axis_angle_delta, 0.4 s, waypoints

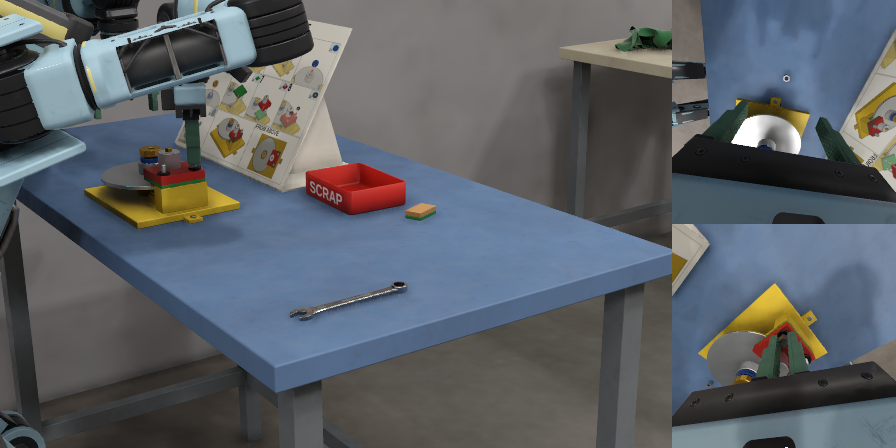R 395 -59 95, 0 1 -100, -43 -90 -1, 12. L 379 182 133, 1 1 -100, 100 0 1, 95. Base. Camera -326 -1636 533, 50 81 -31, 84 -54 -2

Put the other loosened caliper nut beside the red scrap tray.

right position: 0.0 0.1 0.3; rotation: 0.00 -0.01 1.00 52.8; gripper: 0.0
left position: 0.0 0.0 0.0
base: 0.0 0.0 0.0
